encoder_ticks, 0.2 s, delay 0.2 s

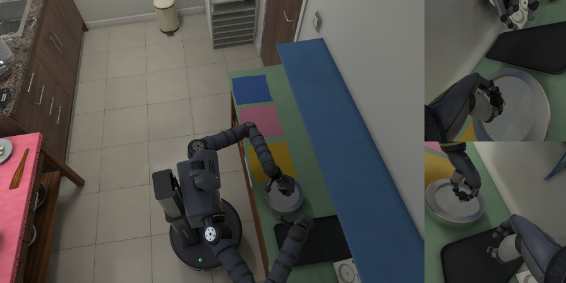R joints 127 74 -112 120 99 -61 12, 468 -259 933, 1 0 -100, 82 57 1, 13, tips 15 27 125, 15 66 126, 7 43 74, -10 40 66, -22 39 59. L joints 80 18 -73 111 56 -84 53, 478 -62 867, 1 -1 -100, -82 58 -1, 16, tips 14 -28 124, 25 -60 126, 5 -57 125, -10 -43 56, -22 -42 51. Torso joints 520. Base. Camera 52 -527 2378, 7 50 -86, 97 -23 -6
3495,2887,779,3413,3170,1356,2181,13,15,27,125,15,66,126,7,43,74,-10,40,66,-22,39,59,2963,2257,1221,3313,2686,1096,2650,16,14,-28,124,25,-60,126,5,-57,125,-10,-43,56,-22,-42,51,520,0,0,2048

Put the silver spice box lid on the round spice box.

3493,2884,779,3408,3172,1357,2178,13,15,27,125,15,66,126,7,43,74,-10,40,66,-21,39,59,2952,2256,1208,3310,2676,1100,2652,1,18,-56,114,22,-44,121,6,-46,119,-10,-43,56,-21,-42,51,519,0,0,2048
